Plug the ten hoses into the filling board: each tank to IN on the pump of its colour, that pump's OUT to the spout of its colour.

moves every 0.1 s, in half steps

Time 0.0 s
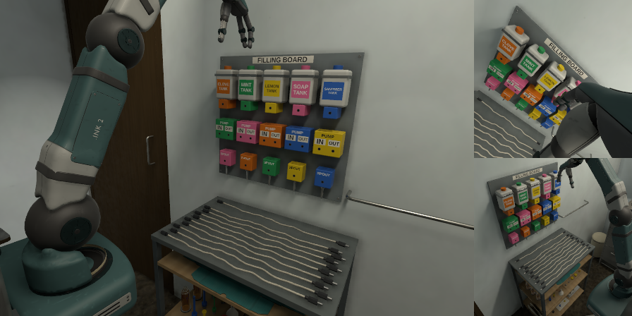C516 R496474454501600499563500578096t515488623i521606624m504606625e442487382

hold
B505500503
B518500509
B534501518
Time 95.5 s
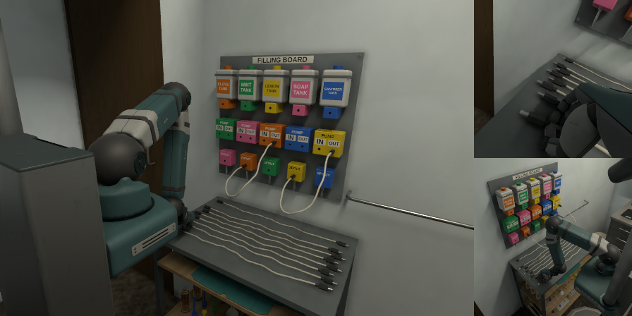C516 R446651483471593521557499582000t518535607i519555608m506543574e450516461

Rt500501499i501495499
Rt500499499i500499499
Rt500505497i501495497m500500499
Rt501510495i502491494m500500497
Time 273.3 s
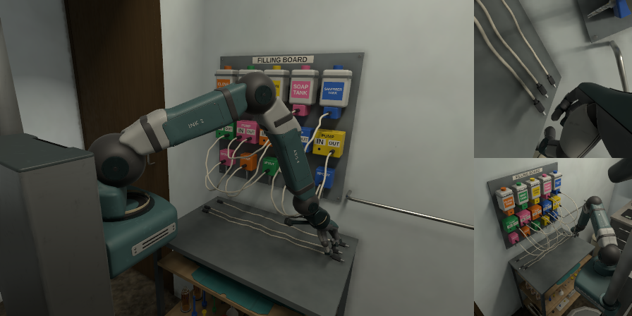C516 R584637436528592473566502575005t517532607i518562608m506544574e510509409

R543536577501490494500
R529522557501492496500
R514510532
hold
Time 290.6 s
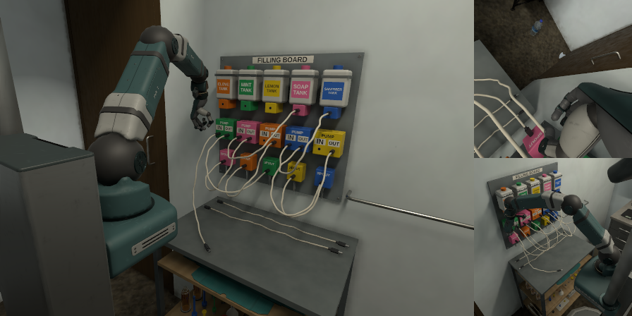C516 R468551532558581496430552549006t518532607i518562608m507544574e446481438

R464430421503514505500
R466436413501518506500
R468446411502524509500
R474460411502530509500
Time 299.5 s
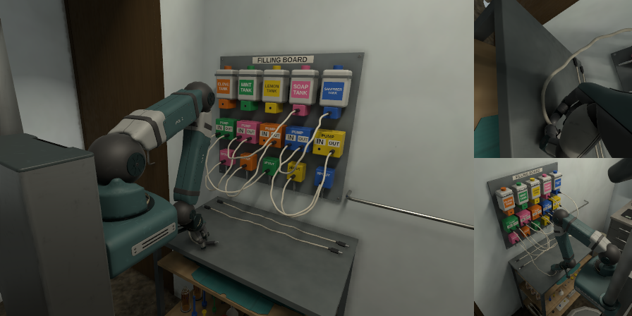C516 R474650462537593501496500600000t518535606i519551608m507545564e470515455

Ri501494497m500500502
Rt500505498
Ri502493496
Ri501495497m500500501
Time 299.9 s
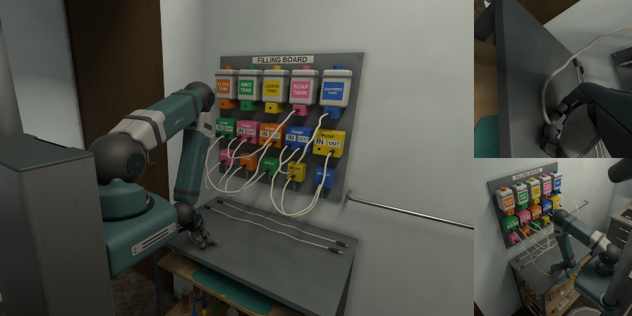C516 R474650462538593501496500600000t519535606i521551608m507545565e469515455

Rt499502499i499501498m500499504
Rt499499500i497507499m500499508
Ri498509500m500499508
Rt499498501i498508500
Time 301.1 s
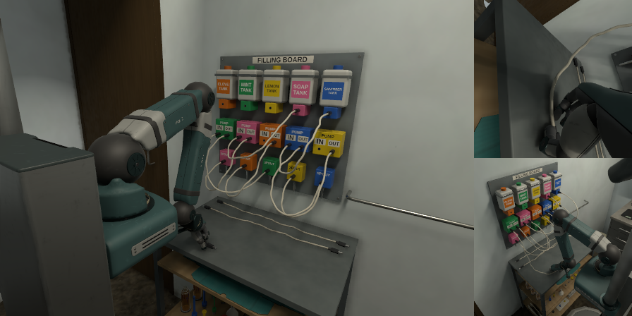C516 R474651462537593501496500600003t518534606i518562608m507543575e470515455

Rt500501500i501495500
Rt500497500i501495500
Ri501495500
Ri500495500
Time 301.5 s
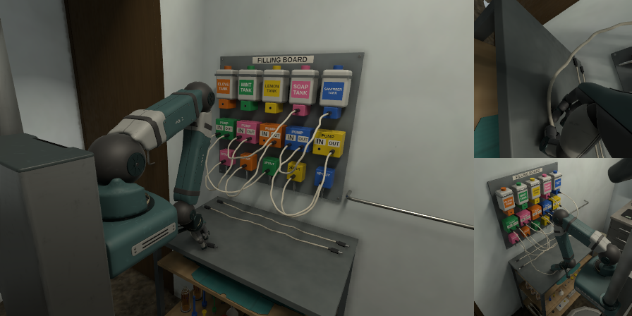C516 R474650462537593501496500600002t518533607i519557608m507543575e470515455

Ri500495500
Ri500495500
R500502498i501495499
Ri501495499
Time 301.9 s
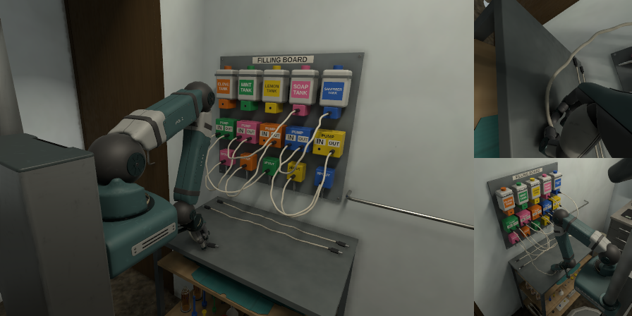C516 R474650462537593501496500600000t518533607i519553608m507543575e470515455

Ri501495499
Rt500501499i500499499
Rt500505498i500496498m500500498
hold
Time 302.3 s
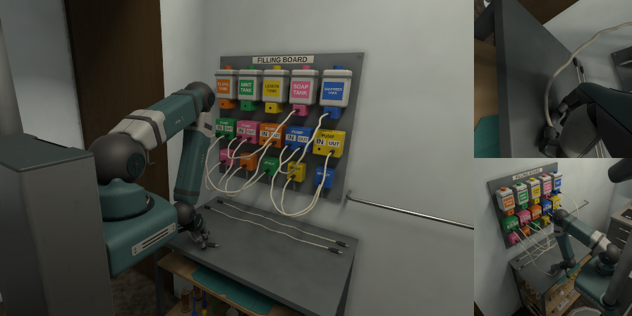C516 R474650462537593501496500600000t518533607i519552608m507543575e470515455

R500496500t500505498i501496498m500500497
R498490498
R498478498t500505498i501496498
R499466496m500500498
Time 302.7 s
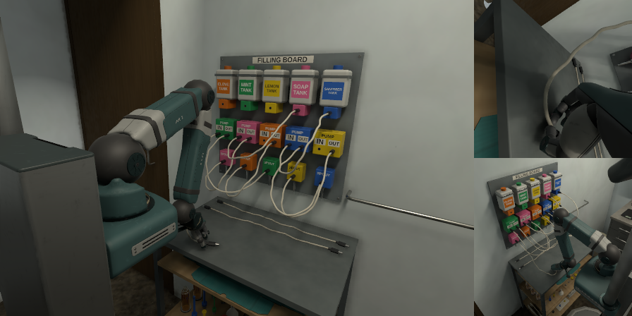C516 R474648461537593501496500600000t518534607i520551608m507543571e469513454

R497452495496500501500t501506497i501495497m500500497
R497440495489500504500t501507497i501494497m500500497
R497448495489500506500i501494496m500500497
R498474498493500503500t500508496i500493496m500500497
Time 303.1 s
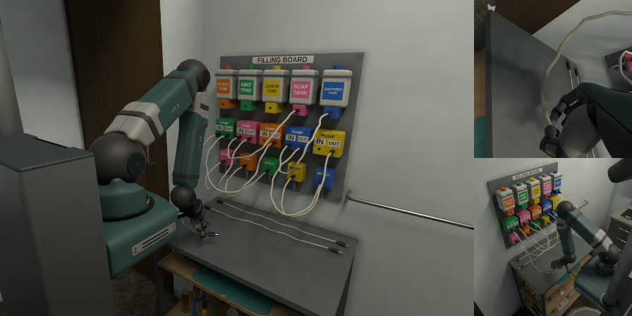C516 R473638460535594496496506600000t518534607i521551608m507543568e466499448

R500494500t500509496m500500497
Rm500500497
Rm500501498
Ri502492495m500501498
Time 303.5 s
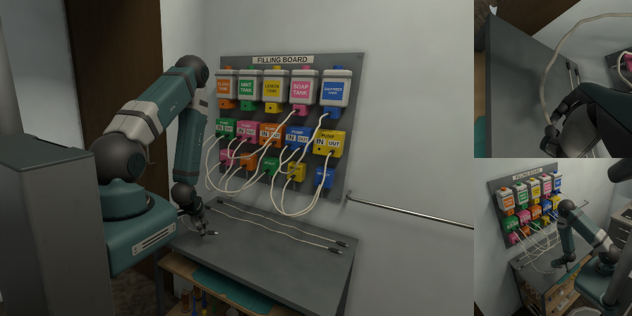C516 R473637460535594495496506600000t518535607i519551608m507544564e466497447

hold
Rm500501499
hold
hold
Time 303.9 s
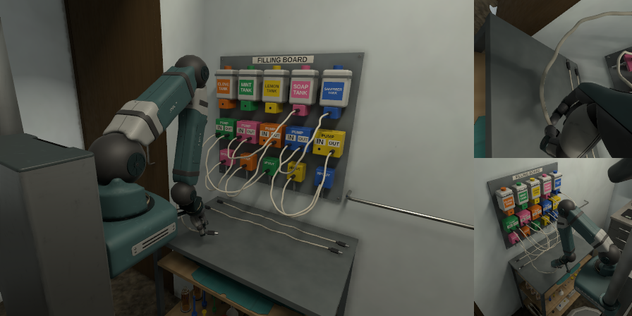C516 R473637460535594495496506600000t518535607i519551608m507545563e466497447

hold
R500478502485494503500
R497454503472488504500
R495434503468484505500t501510495
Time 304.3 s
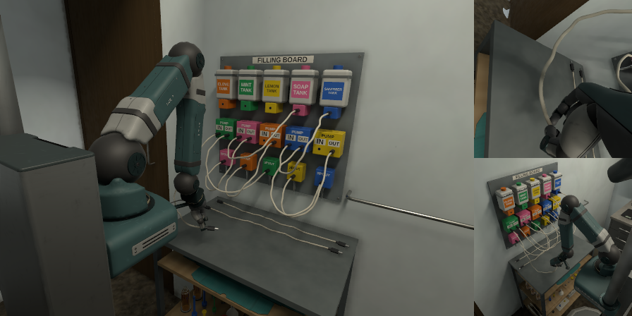C516 R473631460534593486490518598000t518535607i519551608m507545563e463490442

R496426501471482504500t501511494i502490494
R496412501476478499500t501513493i502489493
R494398499480474496500t502514492i503488492
R491390496485470495500t502516491i503486490
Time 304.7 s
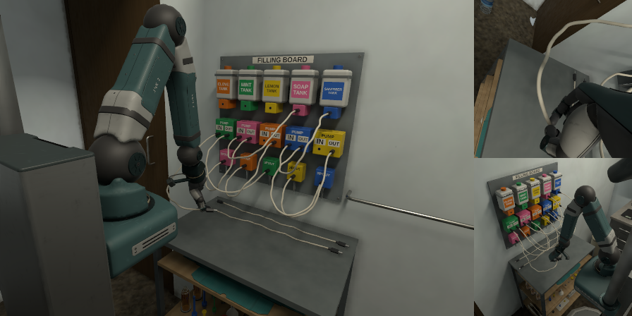C516 R472612460538590477474534591000t518535607i519551608m507545563e454472424

R491390496487470493500t502517490i503485489
R493390496489470494500
R494390499491472494500
R494390499495474493500
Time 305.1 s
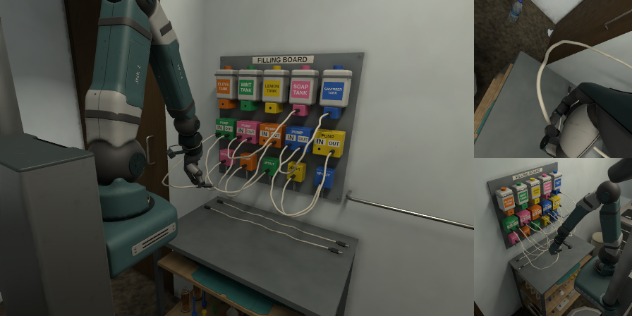C516 R470589459547586480458541581000t518535607i519551608m507545563e444461401

R496390501500474492500
R499390506502476490500
R502390511504478491500
R503392513504480491500
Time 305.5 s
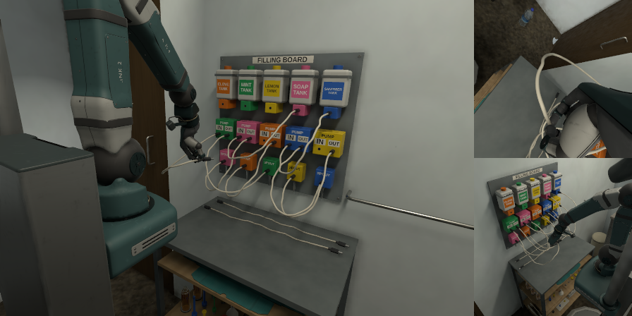C516 R470566461555583491448543574000t518535607i519551608m507545563e436459380

R503392513500482492500
R503392515495482495500
R504392517493482494500
R504394517495482495500
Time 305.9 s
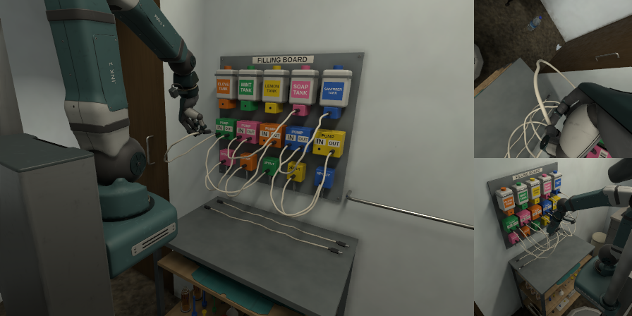C516 R471546464559580496441547566000t518535607i519551608m507545563e433460370

R506394518497482493500
R513398527499482494500
R520406541500484492500
R534430562502486492500
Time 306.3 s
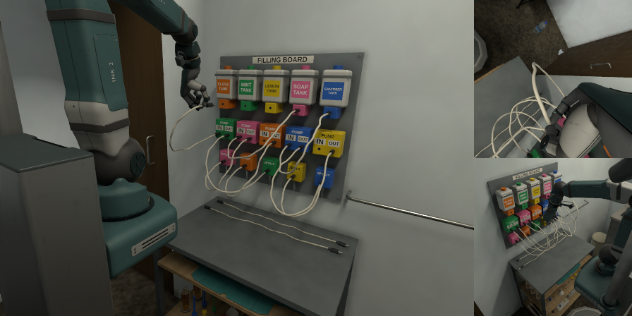C516 R473522471564577504435551557000t518535607i519551608m507545563e433460371

R547454578506488491500
R555478588506490491500
R558492592504492493500
R559506595495494497500
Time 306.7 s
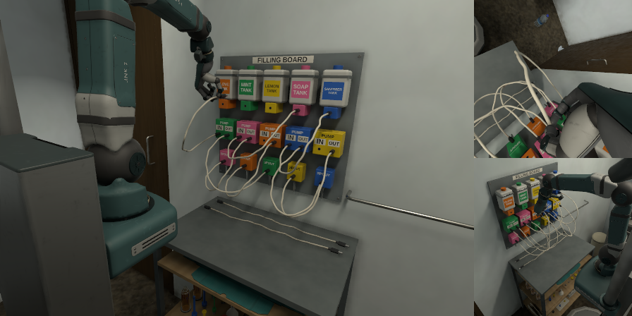C516 R484518490567573510435553554000t518535607i519550608m507545563e438459387

R559518595488496499500
R560532593483498504500
R558542584480502506500
R550544570480502506500
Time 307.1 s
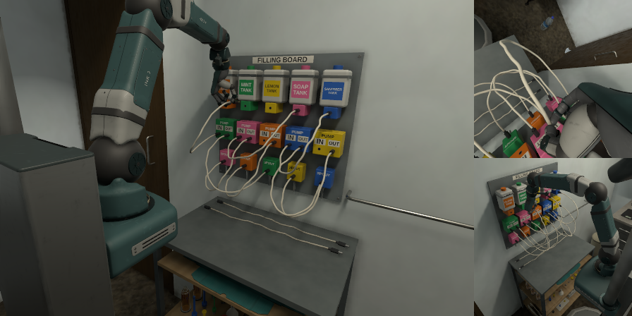C516 R495524506565576501433557547000t518535607i519550608m507545563e449465413

R541536556484502507500
R524520532
hold
R500498498500500500500t502516491i503486490
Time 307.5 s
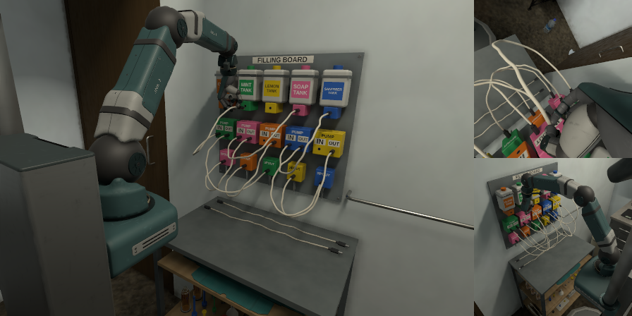C516 R500529513563578495431559543000t518535607i519550608m507545563e455473425

R498498498500500500500t501511494i502490494m500500499
Rt501509495i502492495
hold
hold
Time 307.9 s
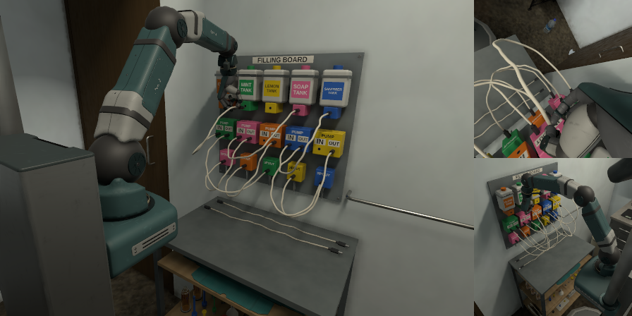C516 R500529514563578494431559543000t518535607i519550608m507545562e455473425

Rm500500501
hold
R500500500502498498500
R502496500510492494500
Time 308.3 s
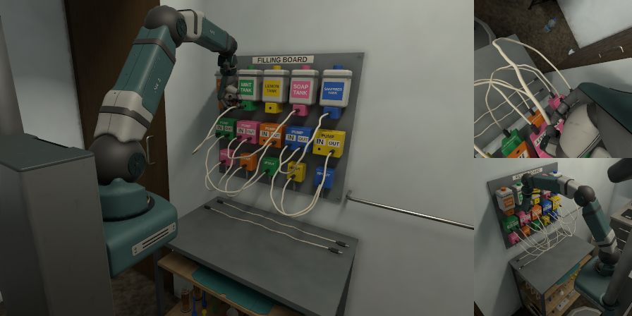C516 R500529514564577496431559543000t518535607i519550608m507545563e454473425

R502494502517488489500
R501496504514490491500
R503500507
R504502509
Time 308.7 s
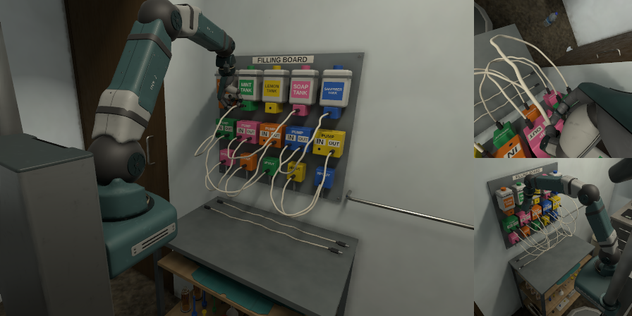C516 R501528515567574506432559544000t518535607i519550608m507545563e453470421

R505502507
R505498507
R506498510
hold
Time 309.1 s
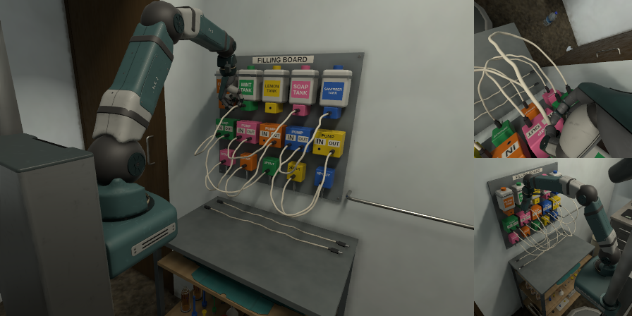C516 R502528517567574505432559544000t518535607i519550608m507545563e454471422

R503502505
Rt501511495i502491495
Rt501512494i502490494
Rt501514492i502488492
Rt501515491i503487491
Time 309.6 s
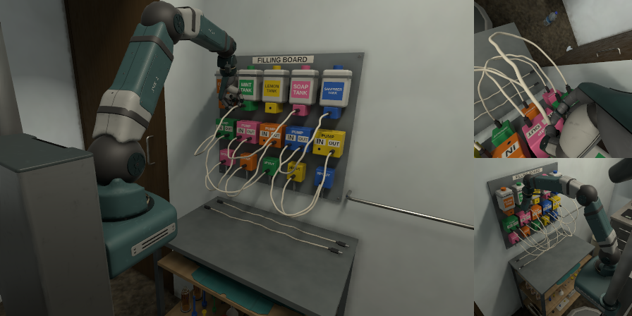C516 R502528517567574506432559544000t518535607i520550608m507545563e454471423

Rt502517491i503486490
Rt502517490i503485489
hold
hold
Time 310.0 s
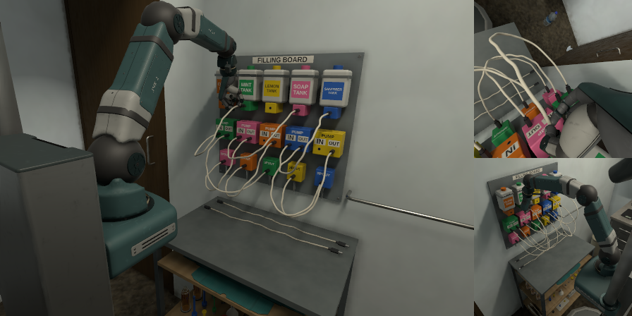C516 R502528517567574506432559544000t518535607i519550607m507545563e454471423

hold
R499500496
R494500490
R492500488t502516491i503487491
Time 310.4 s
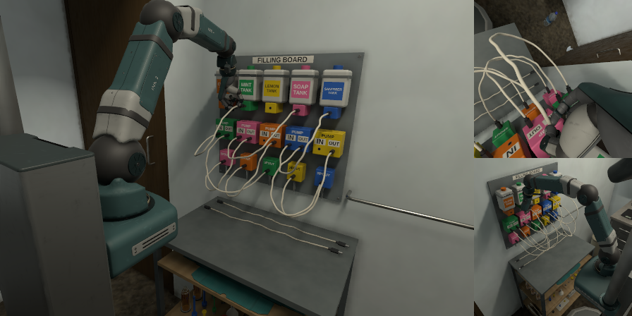C516 R501528516567574506432559544000t518535607i519550607m507545563e453470421

R492500488t501511494i502490494m500500499
Rt501509496i502493496
R497500497
hold
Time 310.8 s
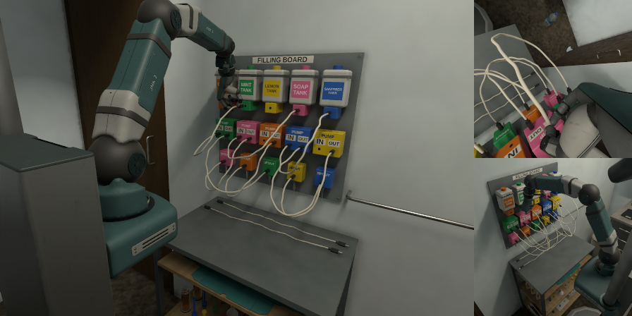C516 R501528514567574506432559544000t518535607i519550608m507545562e452469420

hold
R502500502m500500501
R505502505
R507504508
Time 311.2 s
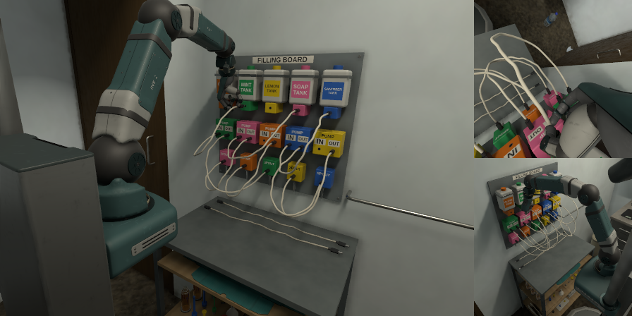C516 R501528515567574506432559544000t518535607i519550608m507545563e453470421

R505502507
R504500509
R506498510
R507500508
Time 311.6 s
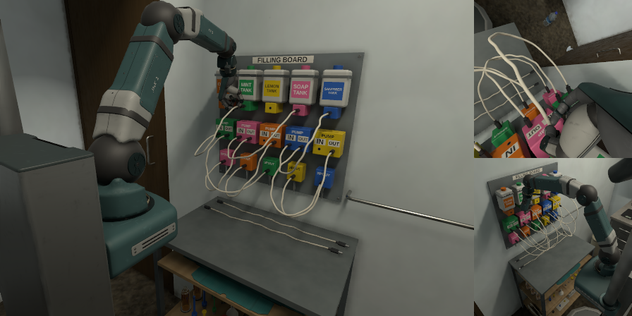C516 R502529517567574505432559544000t518535607i519550608m507545563e454471422

hold
hold
hold
R500500502
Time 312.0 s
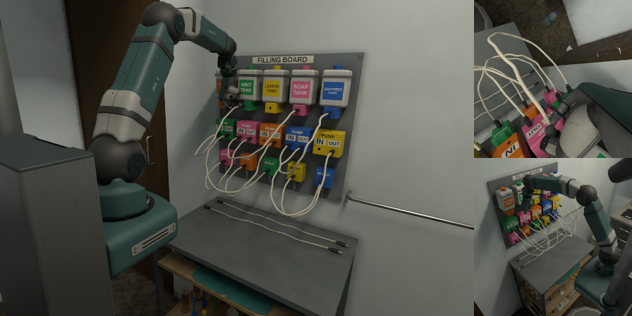C516 R502529517567574505432559544000t518535607i519550608m507545563e454471423

R500500502500502502500
R503500503490508508500
R509502506481514512500
R515506517483512511500t501510495i502492495
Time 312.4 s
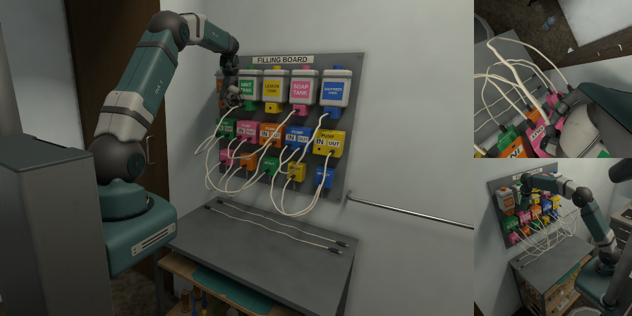C516 R503529517563577495432559543000t518535607i519550607m507545563e456475428

R517506526t501509495
R517506524t500506497i501495497m500499502
R517504524m500499503
R521508527500502500500t500505498i501496498m499499504
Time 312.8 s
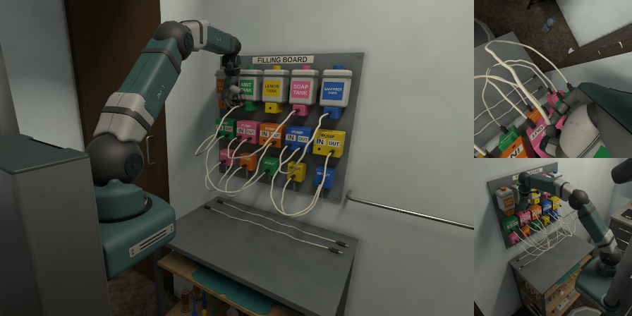C516 R504529519563578493432559544000t518534606i519550607m507544565e458480433

R522510529i501496499m499500504
R517506526t500506498m500500504
R513506523i500495498m500500502
Rt496507498i500494497
